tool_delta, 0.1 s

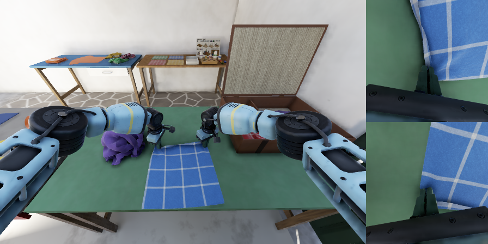R 126 557 435, -1 100 -2, -86 -2 -52, 2. L -135 558 429, 1 100 -3, -29 -2 -96, 2. Base. Head 0 41. Camera 1379, 0 66 75, 100 0 0

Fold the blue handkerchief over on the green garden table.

R496497501501499501499 L499495500502499500503 E500500
